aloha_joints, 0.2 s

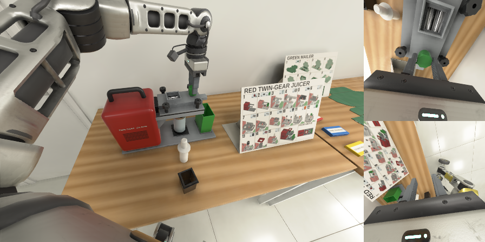R joints 128 64 -103 107 -67 106 109, 380 -300 357, 0 1 -100, -91 -42 0, 38. L joints 112 17 -116 63 -63 84 162, 554 119 260, 0 0 -100, 85 52 0, 37. Torso joints 438. Base. Head 18 45. Camera 117 25 514, 67 22 -71, 31 -95 0
[1.951, 0.289, -2.020, 1.101, -1.098, 1.460, 2.825, 0.34, 2.234, 1.112, -1.791, 1.864, -1.176, 1.842, 1.910, 0.35, 0.438, 0.000, 0.000, 0.000, 0.313, 0.785]

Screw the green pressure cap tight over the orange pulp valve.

[1.951, 0.289, -2.019, 1.100, -1.098, 1.460, 2.825, 0.00, 2.234, 1.112, -1.791, 1.864, -1.176, 1.842, 1.910, 0.35, 0.438, 0.000, 0.000, 0.000, 0.314, 0.785]
